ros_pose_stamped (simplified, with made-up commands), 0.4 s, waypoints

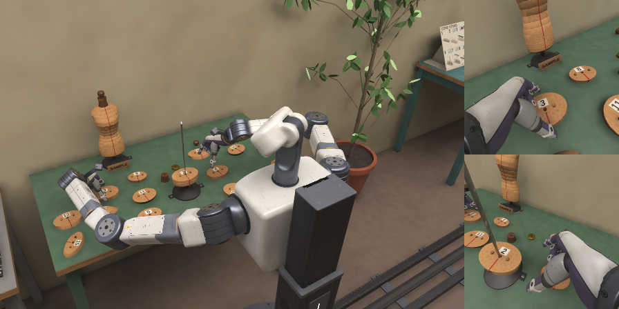R 554 8 908, 2 42 -91, 100 3 3, 62, tips 15 -6 125, 15 99 126, 6 43 74, -10 40 66, -22 39 59. L 689 417 805, -6 -42 -90, -99 17 -2, 63, tips 15 7 124, 15 -99 126, 6 -43 74, -10 -40 66, -22 -39 60. Base. Camera -626 592 1889, 69 -42 -59, -51 -86 1
right_pose: {position: {x: 0.5540, y: 0.0078, z: 0.9085}, orientation: {x: -0.680, y: -0.702, z: -0.159, w: 0.144}}
right_gripper: {position: 0.0619}
right_thumb: {thumb_x: 0.0146, thumb_y: -0.0056, thumb_z: 0.1246}
right_index: {index_x: 0.0147, index_y: 0.0992, index_z: 0.1256}
right_middle: {middle_x: 0.0060, middle_y: 0.0435, middle_z: 0.0743}
right_ring: {ring_x: -0.0100, ring_y: 0.0397, ring_z: 0.0657}
right_little: {little_x: -0.0216, little_y: 0.0390, little_z: 0.0594}
left_pose: {position: {x: 0.6894, y: 0.4173, z: 0.8046}, orientation: {x: 0.628, y: -0.747, z: 0.147, w: 0.161}}
left_gripper: {position: 0.0634}
left_thumb: {thumb_x: 0.0150, thumb_y: 0.0072, thumb_z: 0.1245}
left_index: {index_x: 0.0152, index_y: -0.0992, index_z: 0.1258}
left_middle: {middle_x: 0.0065, middle_y: -0.0433, middle_z: 0.0744}
left_ring: {ring_x: -0.0101, ring_y: -0.0405, ring_z: 0.0662}
left_little: {little_x: -0.0215, little_y: -0.0387, little_z: 0.0597}
base: {forward: 0.0000, left: 0.0000, turn_left: 0.000}

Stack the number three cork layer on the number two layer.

right_pose: {position: {x: 0.5548, y: 0.0073, z: 0.9084}, orientation: {x: -0.684, y: -0.698, z: -0.160, w: 0.143}}
right_gripper: {position: 0.0609}
right_thumb: {thumb_x: 0.0147, thumb_y: -0.0052, thumb_z: 0.1246}
right_index: {index_x: 0.0148, index_y: 0.0988, index_z: 0.1256}
right_middle: {middle_x: 0.0060, middle_y: 0.0436, middle_z: 0.0739}
right_ring: {ring_x: -0.0100, ring_y: 0.0399, ring_z: 0.0652}
right_little: {little_x: -0.0213, little_y: 0.0390, little_z: 0.0594}
left_pose: {position: {x: 0.6894, y: 0.4173, z: 0.7966}, orientation: {x: 0.631, y: -0.745, z: 0.149, w: 0.158}}
left_gripper: {position: 0.0629}
left_thumb: {thumb_x: 0.0150, thumb_y: 0.0073, thumb_z: 0.1245}
left_index: {index_x: 0.0152, index_y: -0.1005, index_z: 0.1250}
left_middle: {middle_x: 0.0065, middle_y: -0.0433, middle_z: 0.0745}
left_little: {little_x: -0.0213, little_y: -0.0386, little_z: 0.0598}
base: {forward: 0.0000, left: -0.0010, turn_left: 0.000}
